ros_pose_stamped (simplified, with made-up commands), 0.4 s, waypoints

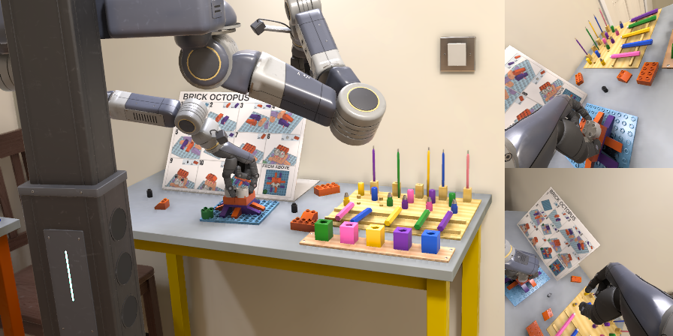R 398 -319 312, 0 0 -100, 99 17 0, 9, tips 15 30 124, 15 64 126, 6 43 74, -10 40 66, -22 40 59. L 412 -147 67, 0 0 -100, -71 70 0, 23, tips 16 -20 124, 16 -71 125, 6 -45 63, -10 -43 56, -22 -41 51. Base. Camera -1179 -675 600, 92 29 -27, 28 -96 -7
right_pose: {position: {x: 0.3979, y: -0.3194, z: 0.3122}, orientation: {x: -0.644, y: -0.765, z: -0.001, w: 0.000}}
right_gripper: {position: 0.0089}
right_thumb: {thumb_x: 0.0149, thumb_y: 0.0297, thumb_z: 0.1245}
right_index: {index_x: 0.0154, index_y: 0.0640, index_z: 0.1256}
right_middle: {middle_x: 0.0061, middle_y: 0.0431, middle_z: 0.0742}
right_ring: {ring_x: -0.0098, ring_y: 0.0402, ring_z: 0.0660}
right_little: {little_x: -0.0216, little_y: 0.0396, little_z: 0.0593}
left_pose: {position: {x: 0.4123, y: -0.1468, z: 0.0671}, orientation: {x: 0.386, y: -0.922, z: 0.000, w: 0.000}}
left_gripper: {position: 0.0232}
left_thumb: {thumb_x: 0.0156, thumb_y: -0.0198, thumb_z: 0.1237}
left_index: {index_x: 0.0161, index_y: -0.0706, index_z: 0.1250}
left_middle: {middle_x: 0.0063, middle_y: -0.0454, middle_z: 0.0629}
left_ring: {ring_x: -0.0098, ring_y: -0.0431, ring_z: 0.0559}
left_little: {little_x: -0.0216, little_y: -0.0413, little_z: 0.0509}
base: {forward: 0.0000, left: 0.0000, turn_left: 0.000}

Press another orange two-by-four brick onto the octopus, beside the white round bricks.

right_pose: {position: {x: 0.3982, y: -0.3195, z: 0.3118}, orientation: {x: -0.644, y: -0.765, z: -0.002, w: 0.000}}
right_gripper: {position: 0.0083}
right_thumb: {thumb_x: 0.0148, thumb_y: 0.0291, thumb_z: 0.1240}
right_index: {index_x: 0.0152, index_y: 0.0634, index_z: 0.1256}
right_middle: {middle_x: 0.0061, middle_y: 0.0432, middle_z: 0.0744}
right_ring: {ring_x: -0.0098, ring_y: 0.0402, ring_z: 0.0661}
right_little: {little_x: -0.0214, little_y: 0.0396, little_z: 0.0594}
left_pose: {position: {x: 0.4123, y: -0.1475, z: 0.0840}, orientation: {x: 0.386, y: -0.922, z: 0.001, w: 0.000}}
left_gripper: {position: 0.0228}
left_thumb: {thumb_x: 0.0146, thumb_y: -0.0207, thumb_z: 0.1237}
left_index: {index_x: 0.0151, index_y: -0.0727, index_z: 0.1250}
left_middle: {middle_x: 0.0063, middle_y: -0.0430, middle_z: 0.0711}
left_ring: {ring_x: -0.0097, ring_y: -0.0405, ring_z: 0.0637}
left_little: {little_x: -0.0206, little_y: -0.0392, little_z: 0.0576}
base: {forward: -0.0001, left: 0.0000, turn_left: 0.000}
